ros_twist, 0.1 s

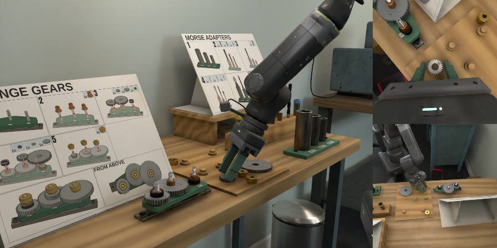R 514 9 21, 43 20 -88, 42 -91 0, 47. Camera 374 917 365, 25 -94 -23, -97 -26 0

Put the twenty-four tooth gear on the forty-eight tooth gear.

twist: {linear: {x: 0.001, y: 0.000, z: -0.010}, angular: {x: 0.00, y: 0.00, z: 0.00}}
gripper: {position: 0.047}
